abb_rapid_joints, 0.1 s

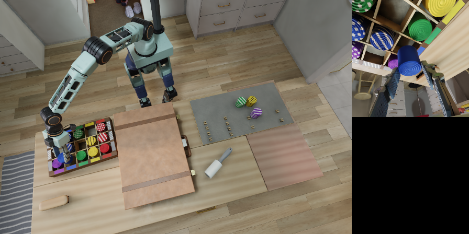R joints 49 59 -19 56 30 37 -22, 468 -669 145, 32 -41 -86, 79 61 0, 53. Torso joints 423. Base. Camera 888 -196 1116, -34 16 -93, 44 90 -1
MoveAbsJ [49.2,59.3,-18.8,56.4,29.5,37.1,-21.7], vmax, fine, tool0;
g_MoveTo 53.5;
Set_torso [423.1];
Set_base [0.0,0.0,0.0];

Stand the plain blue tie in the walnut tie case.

MoveAbsJ [49.4,59.7,-18.6,56.3,29.6,36.8,-21.8], vmax, fine, tool0;
g_MoveTo 47.8;
Set_base [0.1,0.1,0.0];
